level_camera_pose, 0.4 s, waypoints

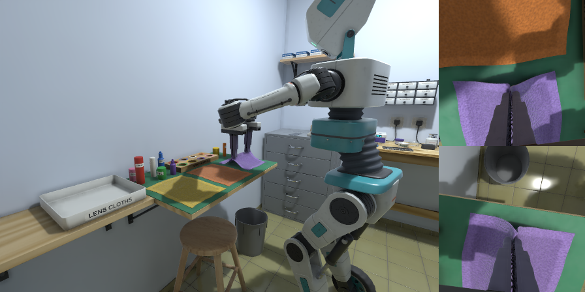R 160 277 1174, -6 100 -5, 80 2 -60, 3. L 76 277 1065, 3 100 7, -80 -2 60, 3. Base. Camera 336, 0 21 98, 100 1 0
R540569543494600495580502440003 L519569516503600507420498560003 B500500500

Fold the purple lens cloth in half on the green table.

R536561547491600498580506440004 L515561519500600509421494560004
